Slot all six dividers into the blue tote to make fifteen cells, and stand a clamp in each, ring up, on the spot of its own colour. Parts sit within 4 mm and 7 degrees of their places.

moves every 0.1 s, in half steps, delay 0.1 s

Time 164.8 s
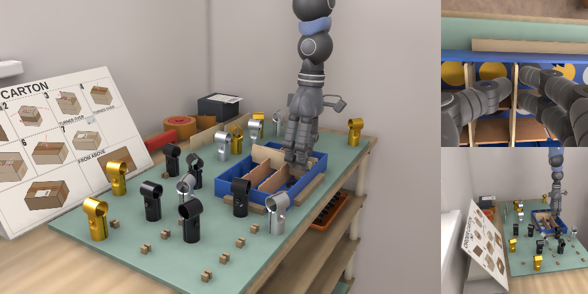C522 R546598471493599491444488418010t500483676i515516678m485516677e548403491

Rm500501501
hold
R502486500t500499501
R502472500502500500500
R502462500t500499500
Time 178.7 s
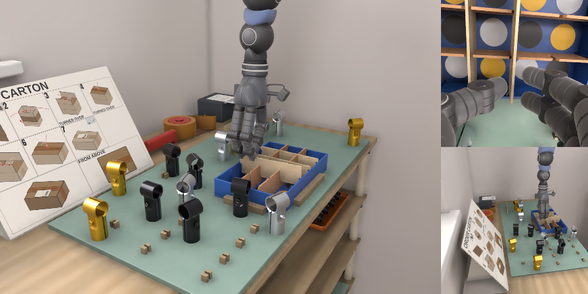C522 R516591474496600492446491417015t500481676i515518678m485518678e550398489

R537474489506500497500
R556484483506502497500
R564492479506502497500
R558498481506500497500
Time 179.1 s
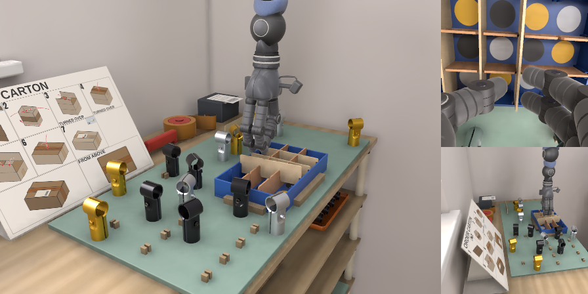C522 R526588471498600496445496417015t500481676i515518678m485518678e551394487

R543502486504500496500
R527504492504500496500e487510493
R516504497
R508500499502500498500
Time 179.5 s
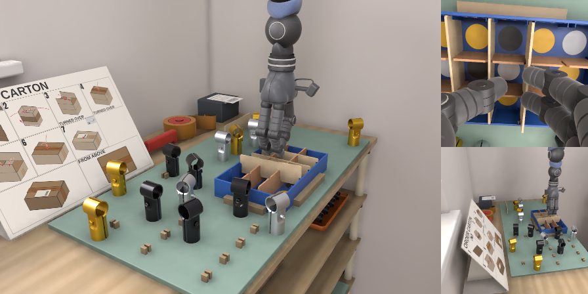C522 R532589469500600500445499417015t500481676i515518678m485518678e549395485

R504498498
hold
hold
hold
R504500500
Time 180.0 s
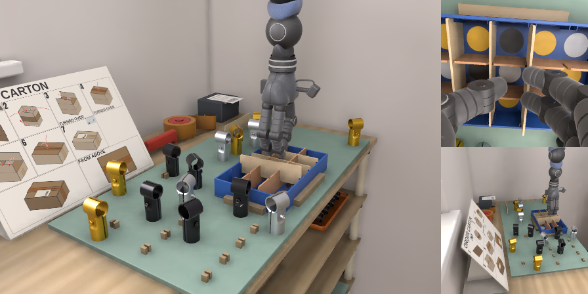C522 R532589469500600500445500417015t500481676i515518678m485518678e549395485

R504506500
R504508500
R502508500
R502508500
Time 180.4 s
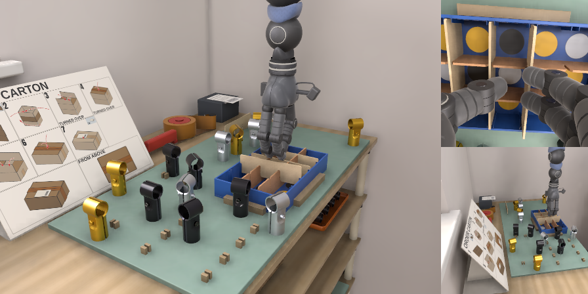C522 R532591469500600500445500417015t500481676i515518678m485518678e548397486

R504510500
R504510500
R502510500
R502510498i500501501
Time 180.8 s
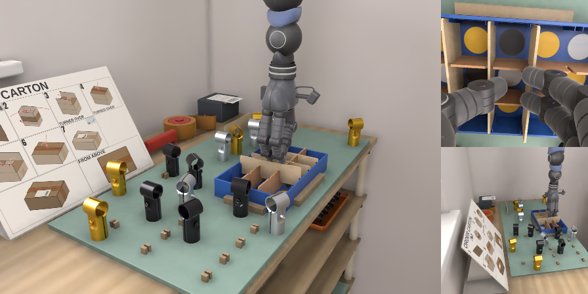C522 R532593469500600500445500417014t500481676i515517677m485518678e547399487

R502510500i500502501
R502510500i500501500
R502510500
R504510500
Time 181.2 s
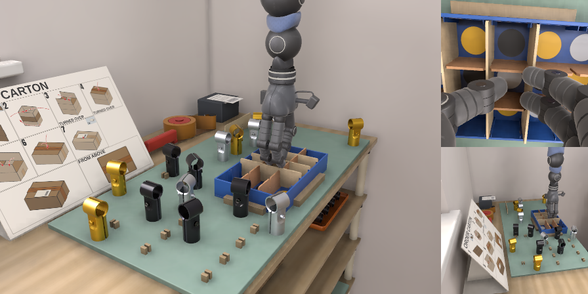C522 R532596469500600500445500417014t500481676i515517678m485517678e546402488

R504508500
Ri500501501
hold
hold
R502490500m500502501
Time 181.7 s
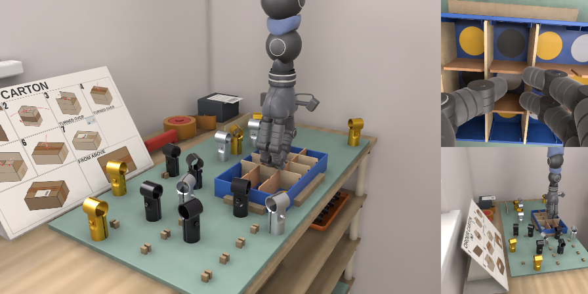C522 R532597469500600500445500417014t500481676i515517678m485517678e546402488

R504480500m500503501
R504480498m500501500
hold
R502496500m500499500
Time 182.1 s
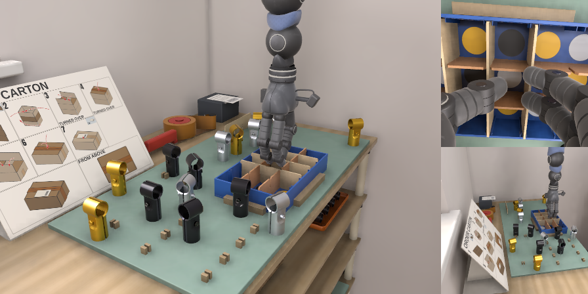C522 R532594469500600500445500417016t500481676i515519678m485519678e547400487

hold
hold
hold
R501484518500492502500
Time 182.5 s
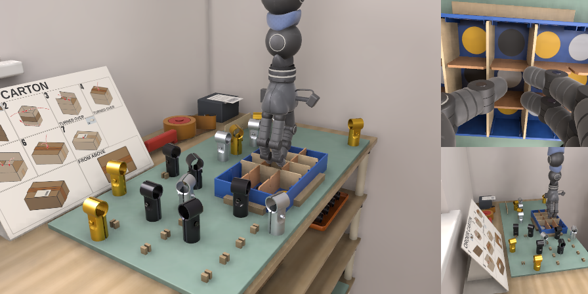C522 R532594469500600500445500417015t500481676i515519678m485518678e547400487

R499470540500484502500t500497500i500502500m500502500
R494466572498470502500
R492472596498460500500t500498500e509478493
R489476613498452500500e503488492
